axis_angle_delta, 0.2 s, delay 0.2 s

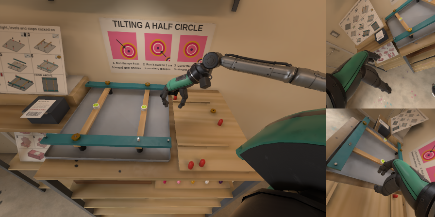R 436 -327 130, 0 0 -100, 72 70 0, 40, tips 15 19 124, 24 74 125, 7 74 125, -10 40 66, -21 39 59. L 398 323 218, 0 -1 -100, -93 37 0, 96, tips 15 12 123, 21 -106 124, 4 -106 125, -13 -107 122, -28 -104 102. Base. Head -33 38. Camera 111 -47 491, 60 -43 -67, -54 -84 5

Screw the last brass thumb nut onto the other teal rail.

right position: -1.9 -9.8 0.0; rotation: -0.07 0.02 1.00 8.1; gripper: 4.0; thumb: 0.0 0.0 0.0; index: 0.0 0.0 -0.1; middle: 0.0 0.1 0.0; ring: 0.0 0.0 0.0; little: 0.1 0.0 -0.1
left position: 0.0 0.0 0.0
base: 0.0 0.0 0.0
